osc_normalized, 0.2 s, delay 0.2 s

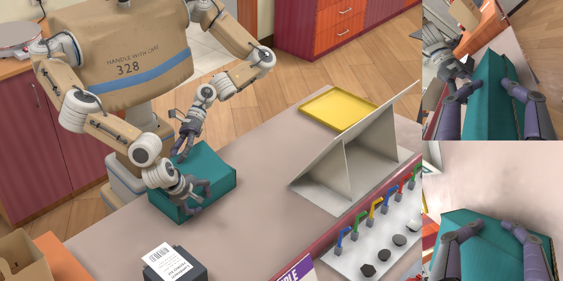R 512 -103 842, -4 57 -82, 6 -82 -57, 31, tips 0 -24 146, 0 24 147. L 374 -92 909, 39 -81 -44, -79 -5 -61, 32, tips 0 24 146, 0 -25 146. Base. Camera 1380 -700 1846, -64 48 -60, 62 78 -5

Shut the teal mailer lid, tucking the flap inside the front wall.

[0.000, -0.002, 0.000, 0.000, 0.000, 0.000, 0.53, 0.000, 0.000, 0.000, 0.000, 0.000, 0.000, -0.029, -0.001, -0.049, 0.024, 0.192, 0.016, 0.45, 0.000, 0.008, 0.000, 0.000, -0.010, 0.001, 0.000, 0.000, 0.000]
